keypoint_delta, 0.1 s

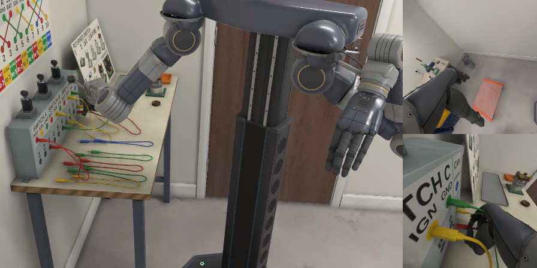R -446 844 1593, -44 89 8, 19 0 98, 0, tips 16 37 106, 19 54 109, 7 45 64, -10 43 57, -22 42 52. L 321 480 766, 0 100 0, 58 0 81, 96, tips 15 12 123, 21 -106 124, 4 -106 125, -13 -107 122, -28 -104 102. Base. Camera 885, 2 50 87, 100 -5 0

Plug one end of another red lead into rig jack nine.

R495499498499499496500499505t503507497i502492496m500500499r500500500l500500500 L499500500 B500500500
